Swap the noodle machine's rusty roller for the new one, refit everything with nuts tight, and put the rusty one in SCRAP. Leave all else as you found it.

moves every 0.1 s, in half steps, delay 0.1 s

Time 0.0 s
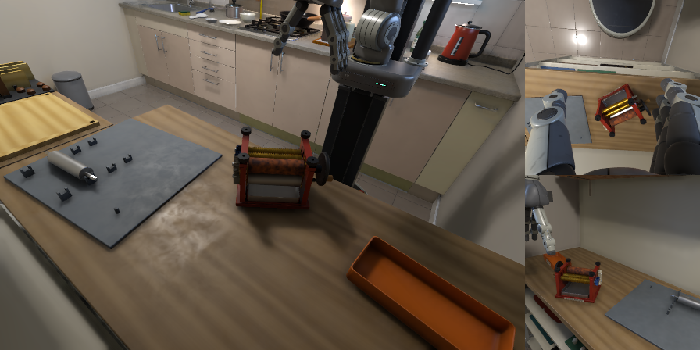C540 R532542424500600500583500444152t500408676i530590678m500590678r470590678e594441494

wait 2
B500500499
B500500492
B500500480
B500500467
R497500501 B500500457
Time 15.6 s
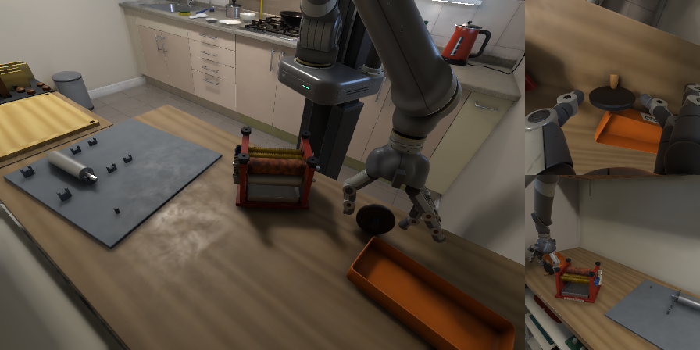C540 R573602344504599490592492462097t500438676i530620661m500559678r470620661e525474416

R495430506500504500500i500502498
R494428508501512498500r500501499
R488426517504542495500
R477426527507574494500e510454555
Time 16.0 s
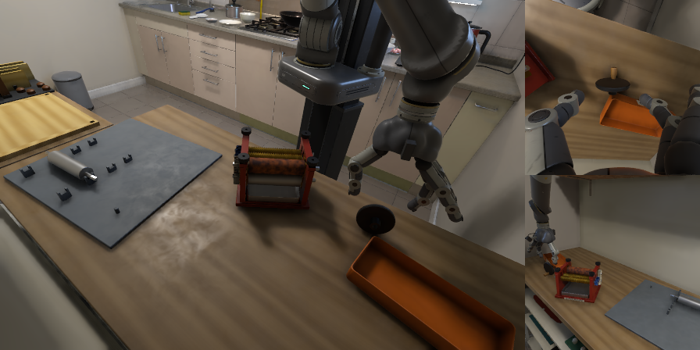C540 R572587345504599489590492458097t500439676i530624657m500559678r470624657e525466424

R473442536506590492500
R472460538506598492500
R470474537508600493500
R470482537508600493500
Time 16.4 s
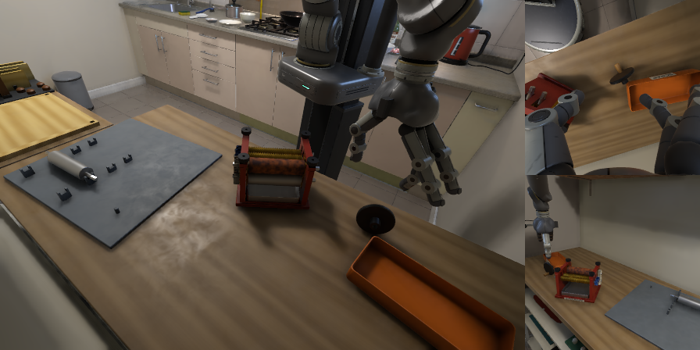C540 R566574353504599491545490411097t500439676i530624657m500559678r470625657e528456437

R468488536508602493500
R468490536505600494500
R470492537504600495500
R470494537506600496500
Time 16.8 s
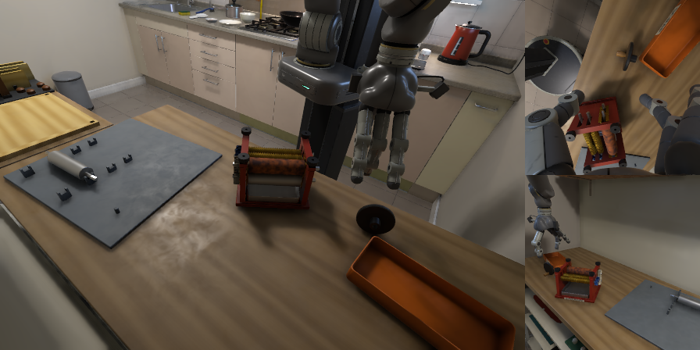C540 R559571361503600493468494405097t500439676i530624657m500559678r470625657e534449446

R470498537507600494500
R470500537504602495500
R469500539503602497500
R470498537503600497500
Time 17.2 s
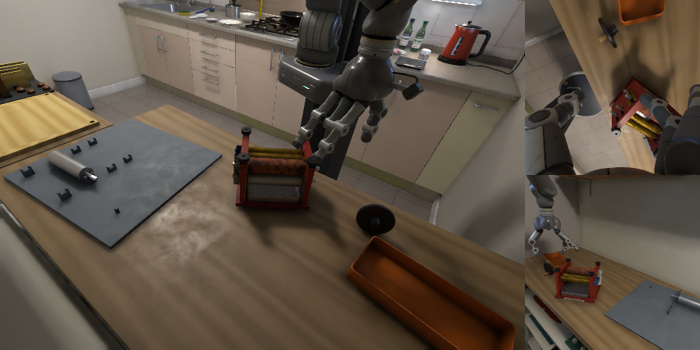C540 R552570369502600495410500457097t500439676i530624657m500559678r470625657e539446454

R468500536503600497500
R470502537505600498500
R470500537505600498500
R470498537503600497500
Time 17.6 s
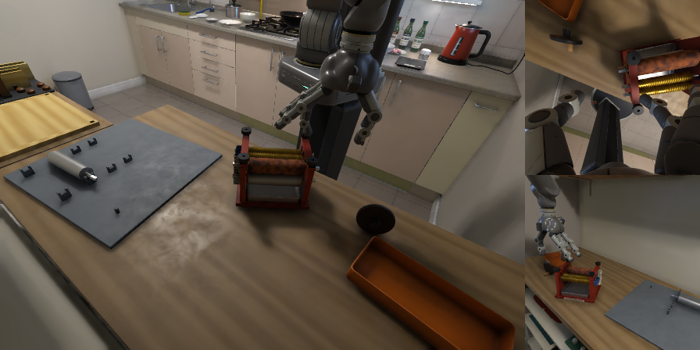C540 R545570377501600497406502534097t500439676i530624657m500559678r470625657e543443460

R470500537503600499500
R471500535504600500500
R472500533504596500500
R472500531502586501500
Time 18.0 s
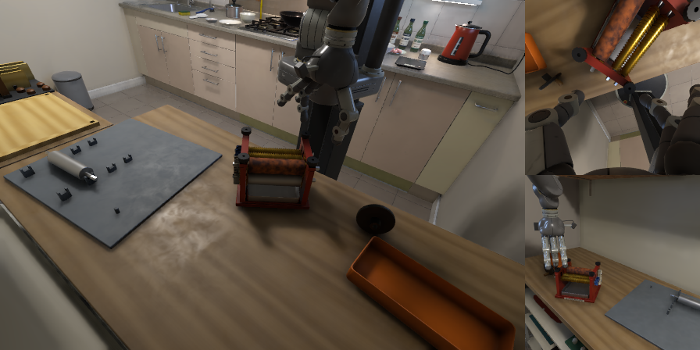C540 R539570386501600499457502590097t500439676i530624657m500559678r470625657e545442465

R479500526502564501500
R486500516502542501500
R495500506502522501500
R499500502
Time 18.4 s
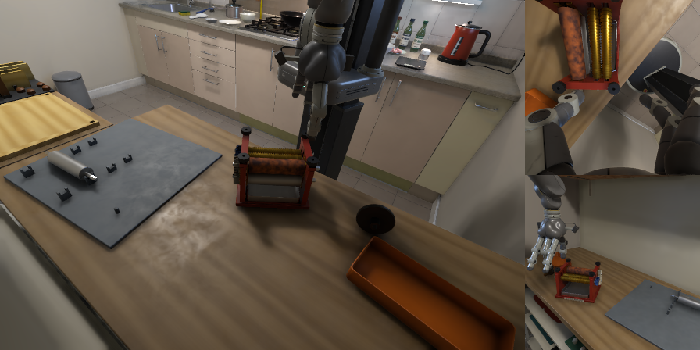C540 R534570391500600500508500600097t500439676i530624657m500559678r470625657e546441469

hold
hold
hold
hold
hold
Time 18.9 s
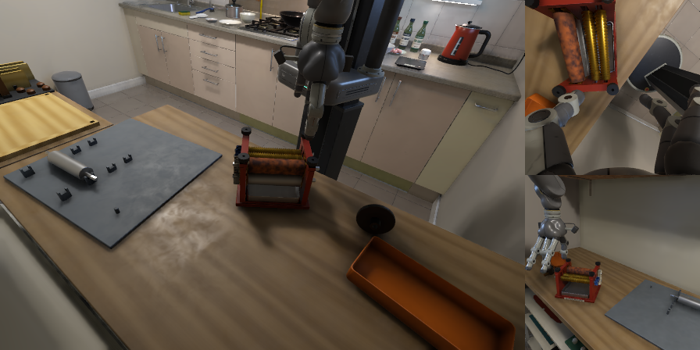C540 R534570391500600500511500599097t500439676i530624657m500559678r470625657e546441469

R498506499500510500500t500508500m500492500
R498512499500520500500t500512500m500488500
R500510500500518500500m500488500
R499504502500510500500t500508500m500488500
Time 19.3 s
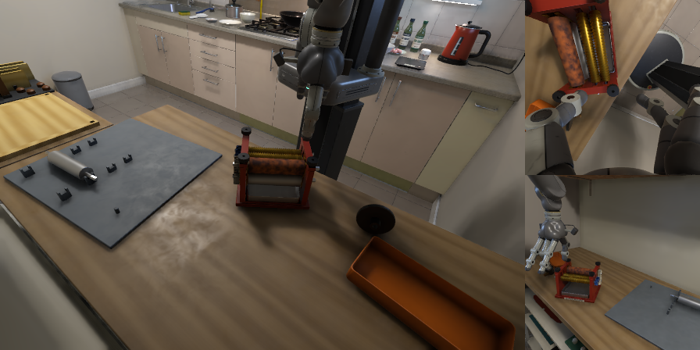C540 R534572391500600500520500598081t500446676i530624657m500551678r470625657e546441468

R499502502500506500500t500509500m500488500
R500504500500506500500t500511500m500488500
R500504500500506500500t500511500m500490500
R502504501500506500500t500511500m500495500e509498495
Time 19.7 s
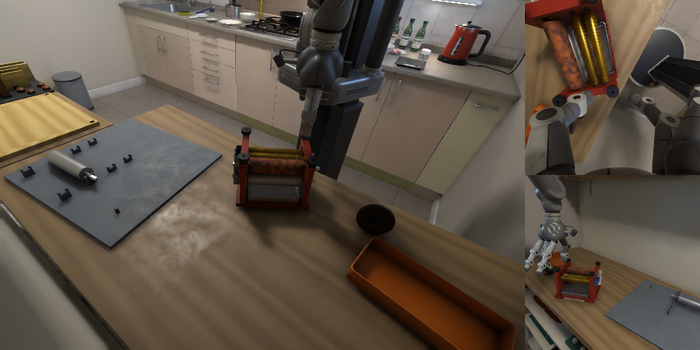C540 R534573391500600500525500597058t500456676i530624657m500537678r470625657e545441467

R502504501500506500500t500505500m500496500e514500493
R500504500500506500500t500505500m500498500e516500494
R498502499500506500500t500506499i500498502m500489498r500498502e515500496
R500502500500506500500t500503500i500501500m500499500r500500499e515500496
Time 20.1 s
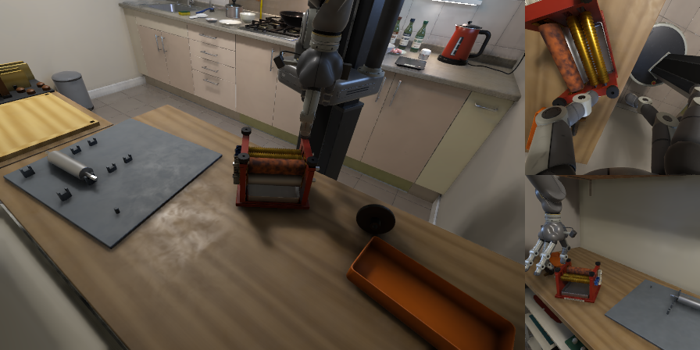C540 R534573391500600500530500595045t500464676i530624657m500532678r470625657e548441466

R501504503500506500500r500500499e516502494
R499506502500506500500m500505501r500501499e516502494
R500504500500506500500e516502494
R500502500500506500500e518500495
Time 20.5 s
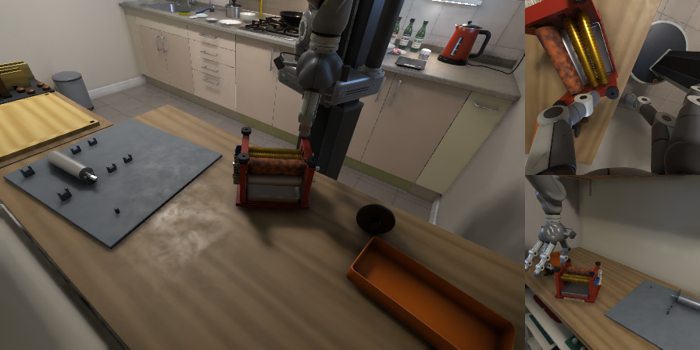C540 R534574391500600500535500594042t500466676i530624658m500531678r470625657e551442465

R500506500500510500500e522502490
R500508500499514502500e527504488
R500510500499514502500e530504487
R500510500500514500500e531506486
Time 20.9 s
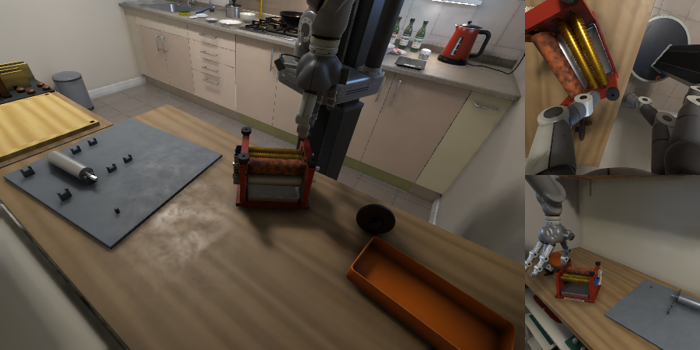C540 R534576391500600500543500590043t500466676i530624658m500532678r470625657e556442463

R497512501500518500500e537510482
R498510499500516500500e533508485
R500506500500508500500
hold
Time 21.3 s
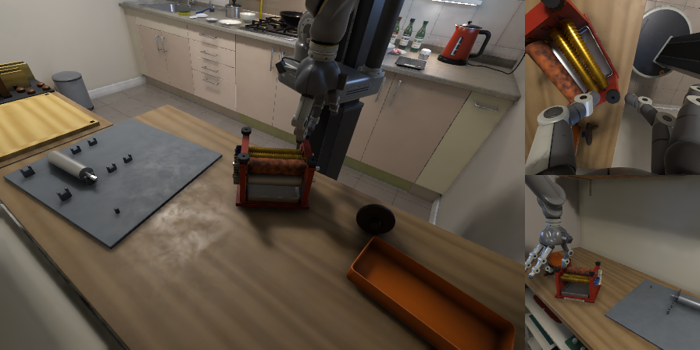C540 R534578391500600500553500585043t500466676i530624658m500532678r470625657e564444460

hold
hold
Rt500506500m500495500
hold
Rm500495500
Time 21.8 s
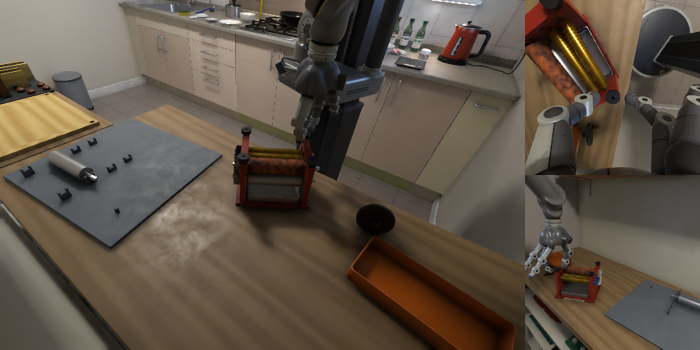C540 R534578391500600500553500585041t500467676i530624658m500531678r470625657e564444459

Rt500506500m500495500
Rt500505500m500495500
Rt500505500m500495500
Rt500505500m500495500
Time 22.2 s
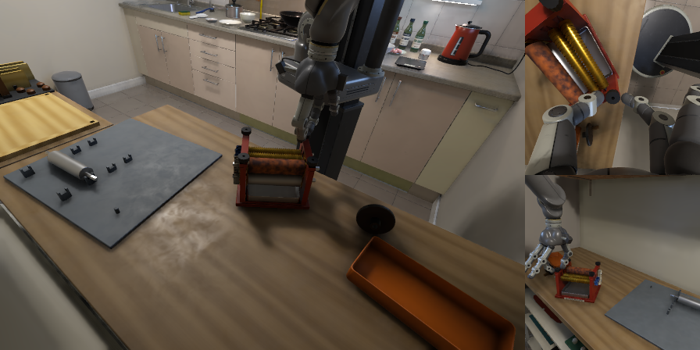C540 R534578391500600500553500585028t500474676i530624658m500525678r470625657e564444459

Rt500505500m500495500
Rt500505500m500499500
Rt500509497i500499500m500486495r500498502
Rt500519492i500496503m500470486r500493506
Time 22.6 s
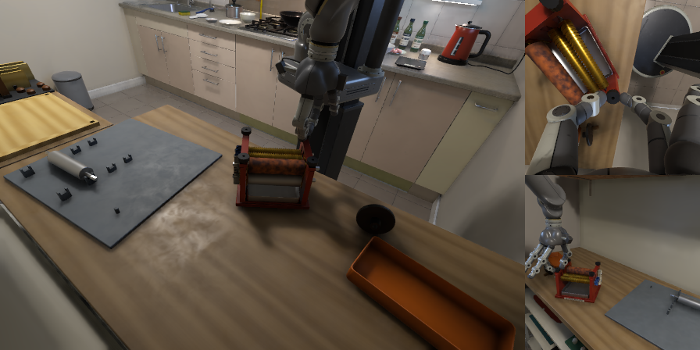C540 R533578391500600500553500585021t500478676i530624658m500522679r470625657e564444459

Rt500528485i500493506m500456475
Rt500527486i500493505m500458476r500492506
Rt500528486i500495504m500457476r500492506
Rt500527487i500495504r500492506
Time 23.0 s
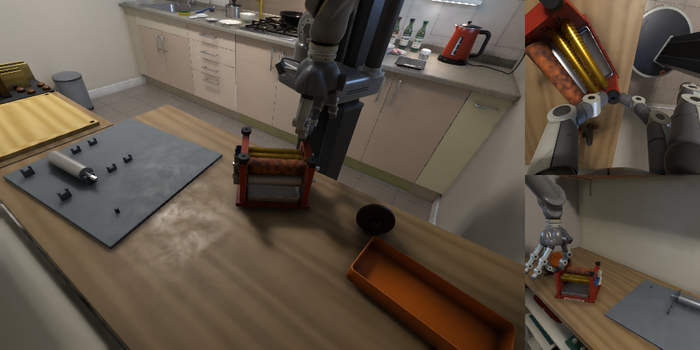C540 R533578391500600500553500585017t500480675i530613666m500520678r470616664e564444459

Ri500493504r500492505
Ri500496502r500492505
Ri500510492r500514489
Ri500515489r500515489
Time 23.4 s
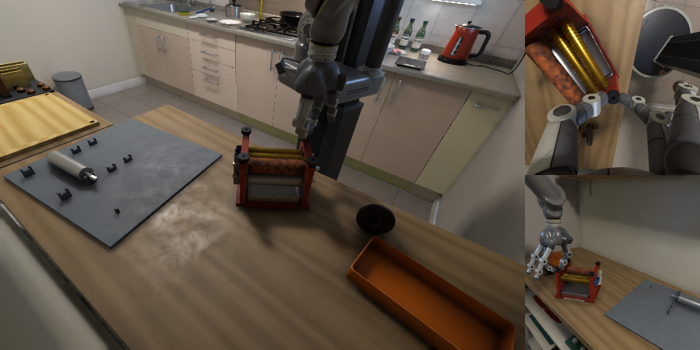C540 R533578391500600500553500585017t500480675i530607670m500520678r470607670e564444459

Ri500515488r500515488
Ri500510491r500508493
hold
hold
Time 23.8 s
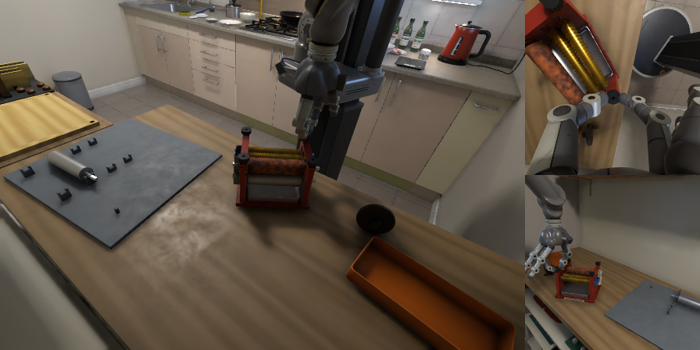C540 R533578391500600500553500585017t500480675i530624657m500520678r470625656e564444459

hold
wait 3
R502498501500486500500
R502500501500468500500
R500500500500446500500
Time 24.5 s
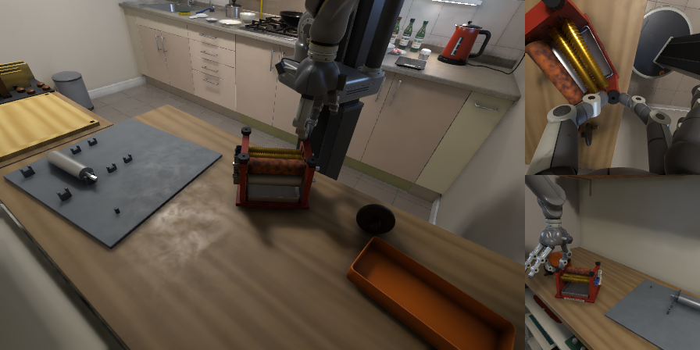C540 R534578391500600500549500587016t500480675i530626655m500520678r470627655e564444459

R500498500500426500500
R499498502500412500500
R499498502500404500500
R499498502500402500500
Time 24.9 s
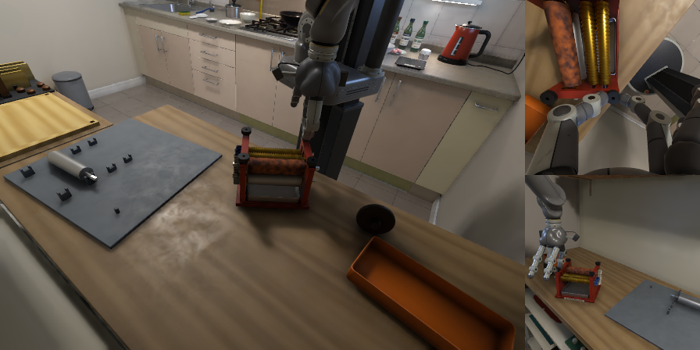C540 R534578391500600500497500600016t500480675i530626655m500520678r470627655e560443460

R499498502500402500500
R499498502500402500500
R499498502500402500500
R497498501500402500500
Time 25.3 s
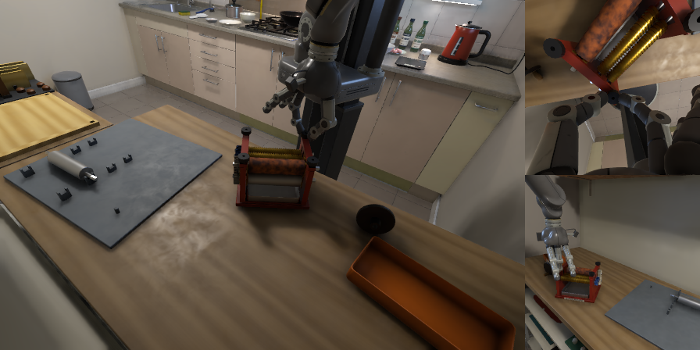C540 R534578391500600500429500570016t500480675i530626655m500520678r470627655e557443461

R497498501500402500500
R497498501499402502500
R497498501499402502500
R498498499500402500500
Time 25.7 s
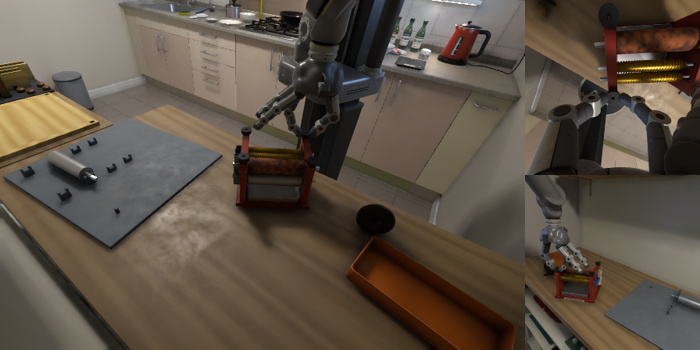C540 R534578391500600500400500501016t500480675i530626655m500520678r470627655e554442462

R496498498500404500500e501500498
R496498498500402500500
R498498499500402500500
R496498498500404500500
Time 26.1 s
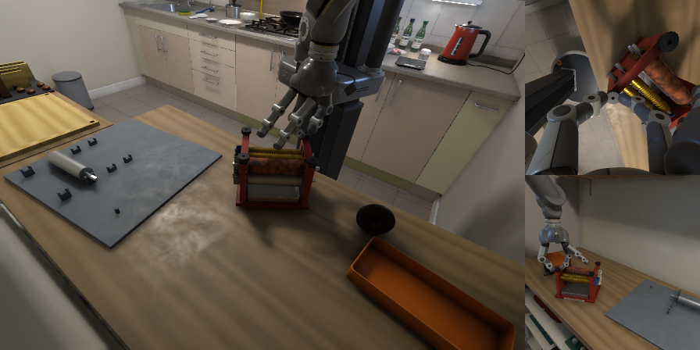C540 R534578391500600500427500431016t500480675i530626655m500520678r470627655e554442462

R498498499499402502500
R499498497499402502500
R499498497500402500500
R499498497500402500500
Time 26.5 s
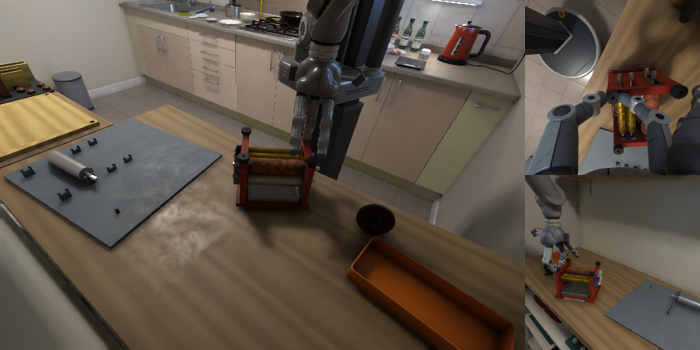C540 R534578392500600500494500400016t500480675i530626655m500520678r470627655e552442462

R499498497498402499500
R499498497498402499500
R499498497500402500500
R499498497500402500500
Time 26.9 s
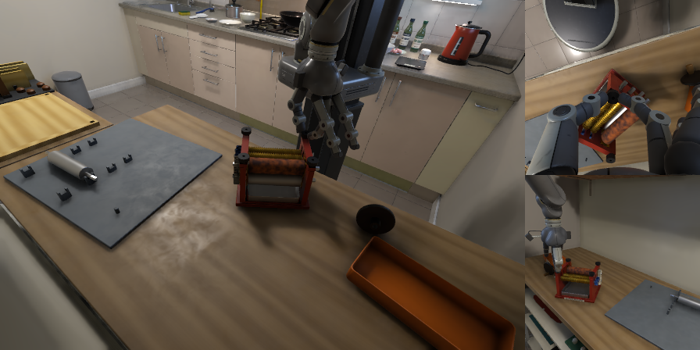C540 R534578392500600500565500424016t500480675i530626655m500520678r470627655e550442463

R501498498500402500500
R501498498500402500500
R501498498500402500500e502500501
R501498498500402500500
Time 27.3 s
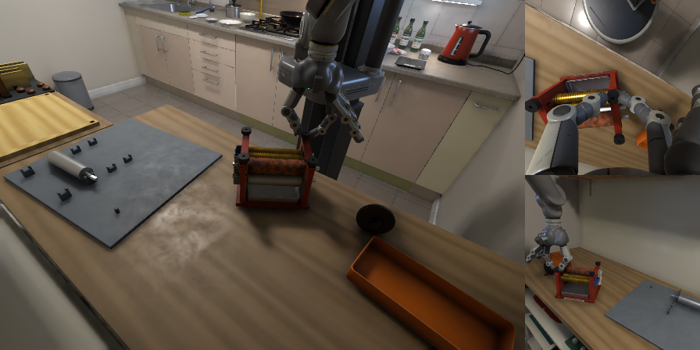C540 R533578391500600500600500491016t500480675i530626655m500520678r470627655e549442463

R501498498500404500500
R500498500500410500500
R500498500500418500500
R500498500500438500500
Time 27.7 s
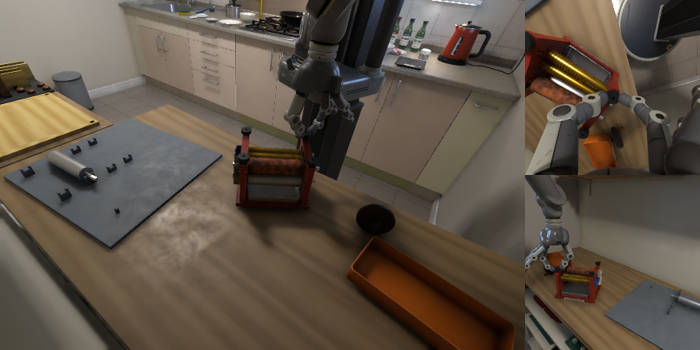C540 R533578391500600500580500560016t500480675i530626655m500520678r470627655e549442463

R500498500500458500500
R500498500500480500500
hold
R500498500500500500500
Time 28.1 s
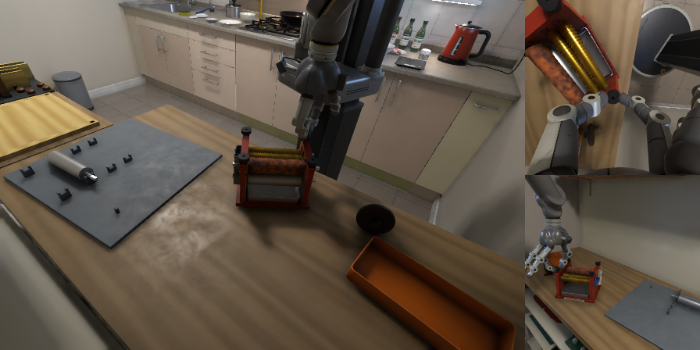C540 R534578391500600500554500584016t500480675i530626655m500520678r470627655e548442463

hold
Rt500521491m500466484
Rt500507498m500488496
Rt500499500m500501500
Rt500498500m500502500
Rt500497499m500502499
Rt500496499m500503499
Rt500493500i500499501m500506500r500499501
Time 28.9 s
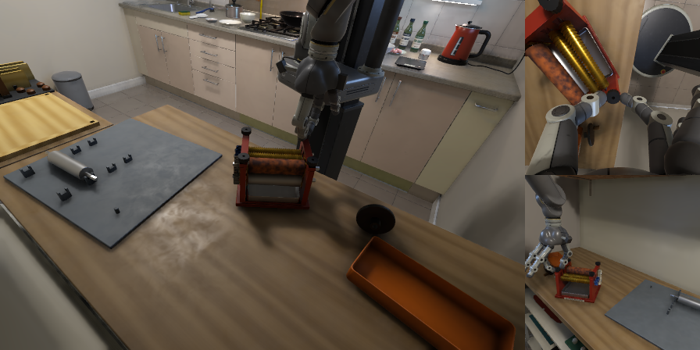C540 R533578391500600500554500584022t500477676i530626655m500523678r470627655e548442463

Rm500505500
hold
Ri500499501m500501500r500499501
R500500500500502500500
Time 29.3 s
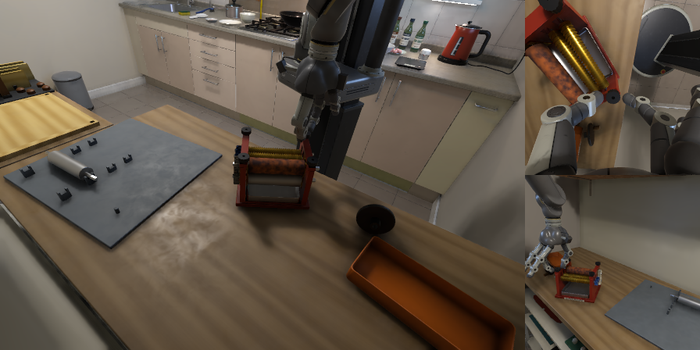C540 R534578391500600500554500584033t500471675i530625656m500528678r470626656e548442463

R500500500500516500500t500499500
R500500500500532500500
R499500502500554500500
R499500502500574500500
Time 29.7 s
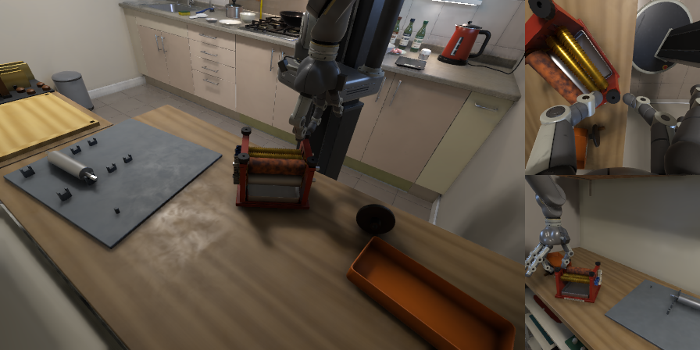C540 R534578391500600500565500576034t500470676i530625656m500528678r470625656e548442463

R500498500500588500500
R500498500500596500500
R500500500498596499500
R500500500498594499500e510500498
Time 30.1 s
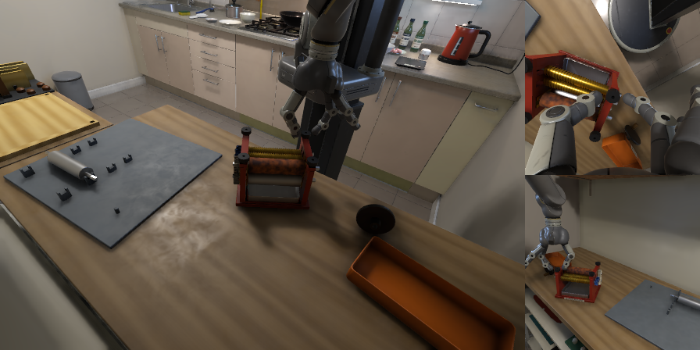C540 R534578391499600500598501521035t500470676i530625657m500528678r470625657e549442463

R502500501501596498500
R502500501500596500500
R497500501500598500500
R499500502500598500500
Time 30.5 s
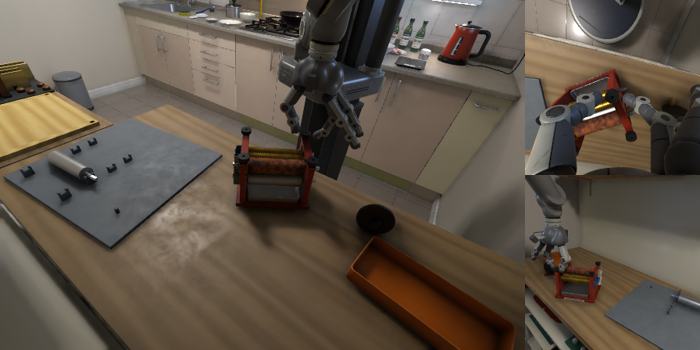C540 R534578391500600500586500449035t500470676i530625657m500528678r470625657e550442463

R500500500500598500500
R501500498500598500500
R500500500500598500500
R501500503498598499500
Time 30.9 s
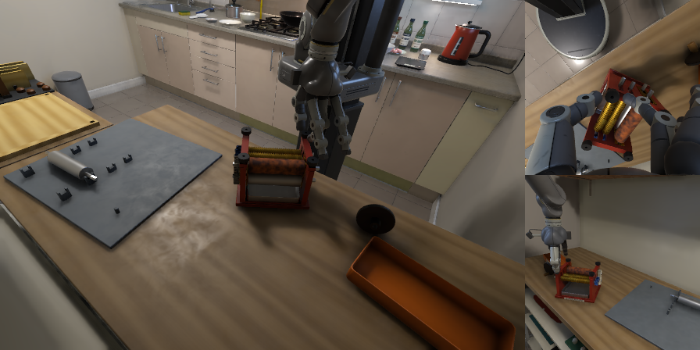C540 R534578391500600500526500403035t500470676i530625657m500528678r470625657e551442462

R502500501498598499500
R500498500500596500500
R500498500500596500500e512502499
R500500500500598500500
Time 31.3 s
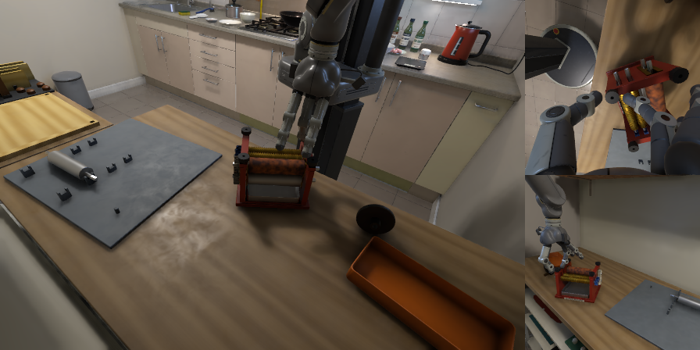C540 R534578391500600500452500412035t500470676i530625657m500528678r470625657e552442462

R502500501500598500500
R498500499500598500500
R498500499500598500500
R500500500500598500500
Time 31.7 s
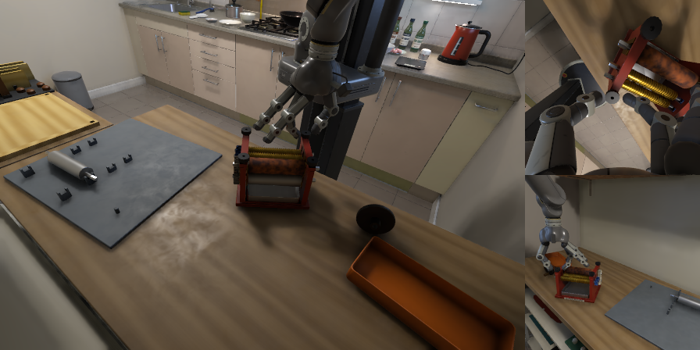C540 R533578391500600500405500470035t500470676i530625657m500528678r470625657e554442462

R501500503500598500500
R502500501500598500500
R500500500500598500500e514502498
R500500500499598502500
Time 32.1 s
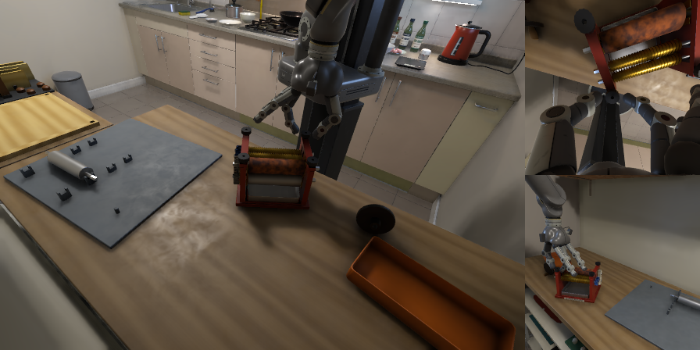C540 R534578391500600500411500545035t500470676i530625657m500528678r470625657e555442461

R500500500499598502500
R499500502500598500500
R500500500500596500500
R500500500500596500500
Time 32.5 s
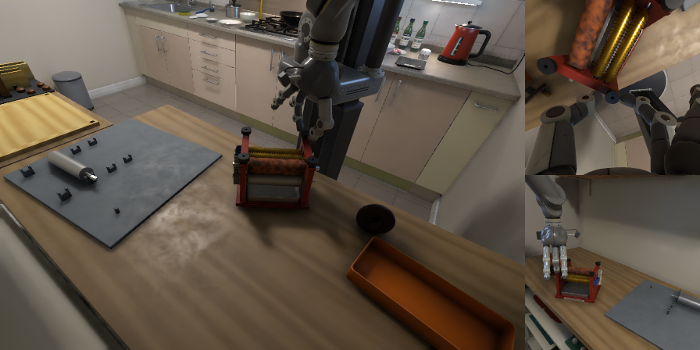C540 R534578391500600500467500594035t500470676i530625657m500528678r470625657e558443461

R500500500500592500500e520502496
R500500500500582500500
R500500500500564500500
R500502500500544500500e525504494
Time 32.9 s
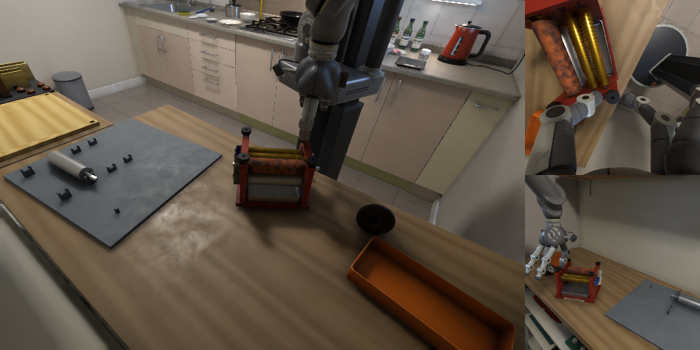C540 R534578391500600500536500593035t500470676i530625657m500528678r470625657e562443460

R500502500500522500500
R500500500500506500500
hold
hold
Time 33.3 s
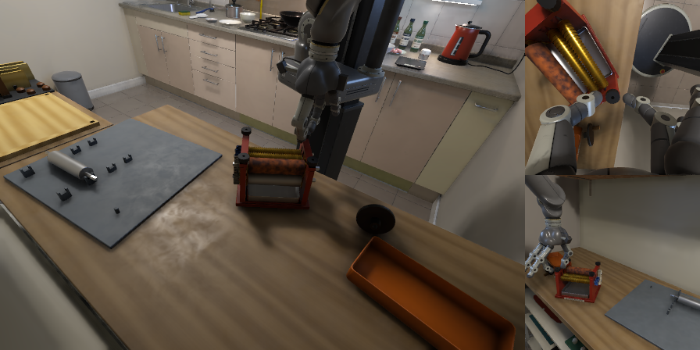C540 R534578391500600500555500584035t500470676i530625657m500528678r470625657e565444459

Rt500503500m500497500
Rt500511500m500489500
Rm500489500
Rt500502500i500500501m500496499r500499501
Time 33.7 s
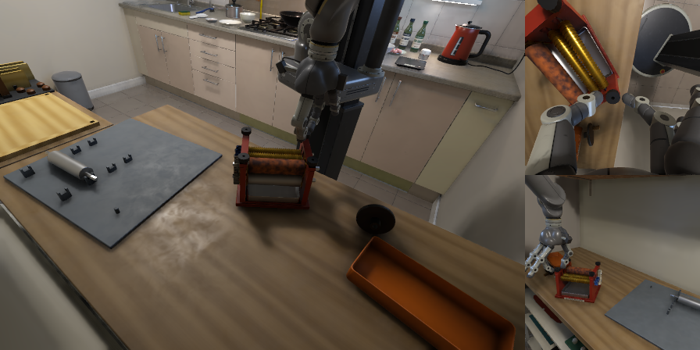C540 R534578391500600500554500584029t500473676i530625657m500525678r470625657e565444459

Rt500509496i500497503m500484493r500496504
Rt500519491i500494506m500469484r500493506
Rt500526487i500493506m500460478r500492507
Rt500525488i500492506r500490508
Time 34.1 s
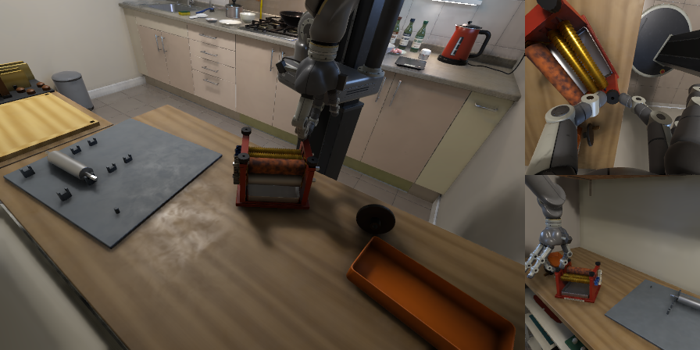C540 R534578391500600500554500584018t500479675i530622659m500520677r470622660e565444459

Rt500525488i500492506m500461479r500493505
Rt500525489i500492506r500494504
Ri500492505r500496503
Ri500492505r500495503
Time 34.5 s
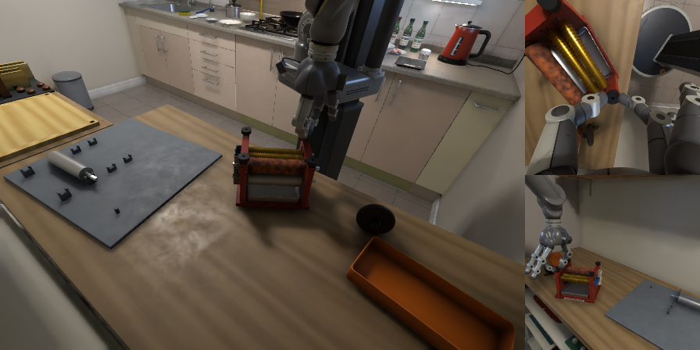C540 R534578391500600500554500584017t500480674i530613666m500520677r470611668e565444459

Ri500492505r500495503
R500498500i500492505r500497502
Ri500493504r500497502
hold
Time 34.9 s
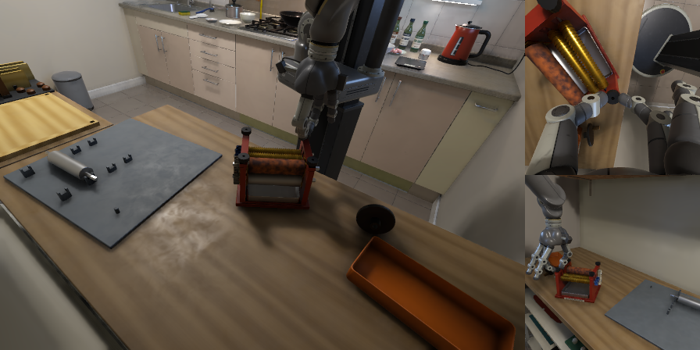C540 R534578391500600500554500584016t500480674i530603673m500520677r470606671e565444459

Rr500499500
hold
Ri500498501r500499500
Ri500514492r500512492
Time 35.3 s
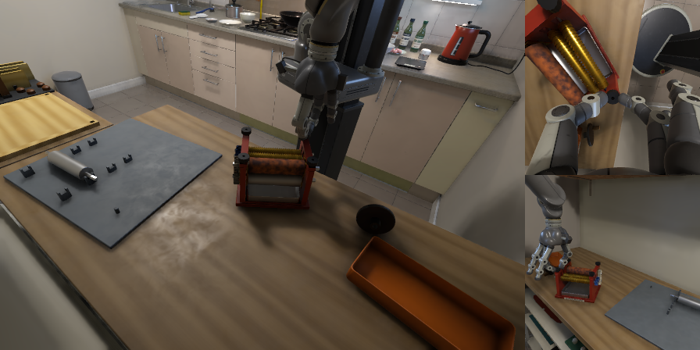C540 R534578391500600500554500584016t500480674i530599675m500520677r470604672e565444459

Ri500516490r500516489
Ri500516489r500516489
Rr500513490
Rr500508492
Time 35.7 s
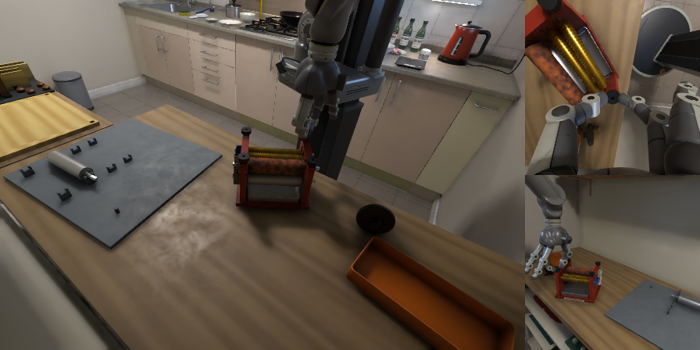C540 R534578391500600500554500584016t500480674i530611668m500520677r470618663e565444459

hold
Rr500504496
Rr500506495
hold
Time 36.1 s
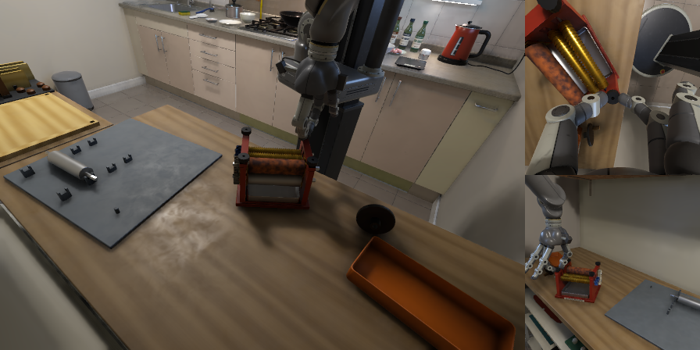C540 R534578391500600500554500584016t500480674i530611668m500520677r470622660e565444459

hold
R500496500500484500500
R500496500500466500500
R500498500500444500500
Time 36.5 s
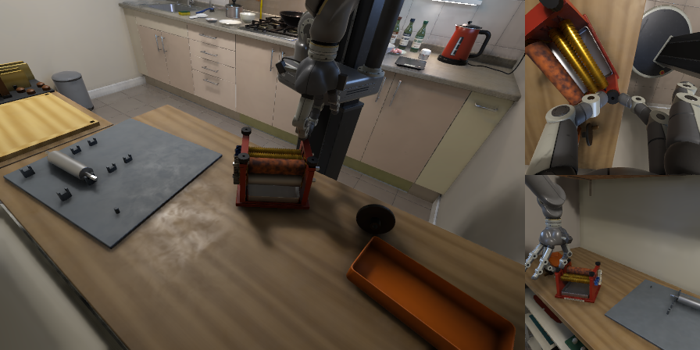C540 R534578391500600500550500587016t500480674i530611668m500520677r470627654e564444459

R500498500500426500500
R500496500500412500500
R500498500500404500500
R500498500500404500500
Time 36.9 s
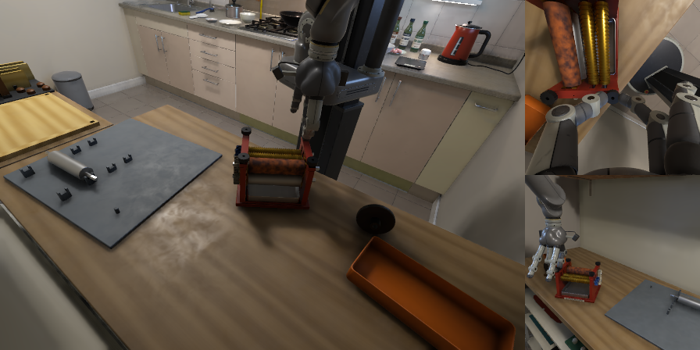C540 R534578391500600500498500600016t500480674i530611668m500519677r470628654e560443461

R500496500500402500500
R500498500500402500500
R500498500500402500500
R497498501500402500500
